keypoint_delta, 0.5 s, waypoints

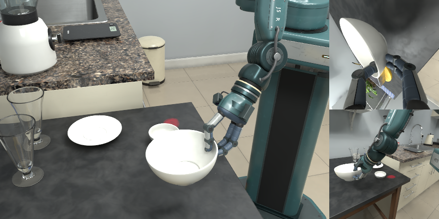R 101 452 595, -51 75 -42, 75 63 21, 3, tips 0 -8 121, 10 8 122, -10 10 123. Camera 565, 0 51 86, 100 0 0

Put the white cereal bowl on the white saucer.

R363500594472502564466497551t500519488i500484493m500481491
